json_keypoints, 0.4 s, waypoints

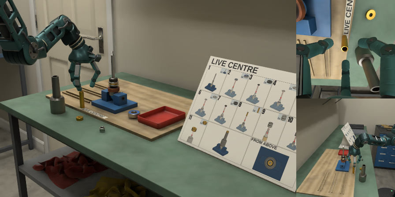R 543 115 112, -2 1 -100, -84 54 3, 56, tips 0 -36 153, 32 18 152, -31 18 153. Camera -484 -966 552, 76 56 -32, 59 -80 -1
{"arm": {"points": [545.4, 113.4, 231.6, 574.7, 94.6, 110.6, 510.4, 135.4, 112.7], "thumb": [0.0, -36.4, 152.6], "index": [31.8, 18.3, 152.4], "middle": [-31.2, 18.0, 152.7]}}

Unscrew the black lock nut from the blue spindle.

{"arm": {"points": [543.6, 24.8, 278.5, 551.8, 11.3, 153.6, 515.9, 77.1, 167.4], "thumb": [0.0, -36.5, 152.5], "index": [31.6, 18.8, 152.3], "middle": [-31.9, 18.3, 152.7]}}
